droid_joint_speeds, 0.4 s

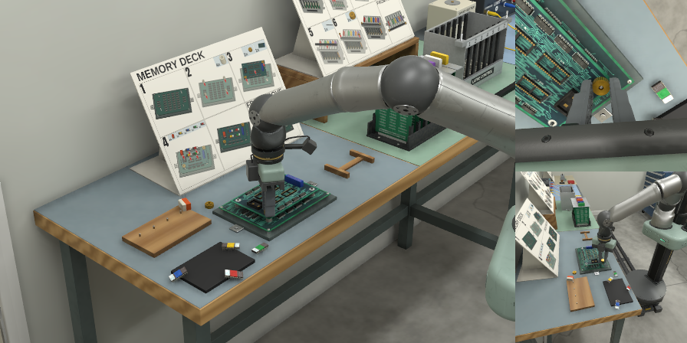R joints -43 57 -54 89 51 61 122, 613 96 49, 1 0 -100, -55 83 0, 19. Torso joints 506. Base. Camera -7 1537 1004, 36 -80 -48, -92 -40 -2

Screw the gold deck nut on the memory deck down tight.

[0.00, 0.00, 0.00, 0.00, 0.00, 0.00, -0.01, 0.69, 0.000, 0.000, 0.000, 0.000]
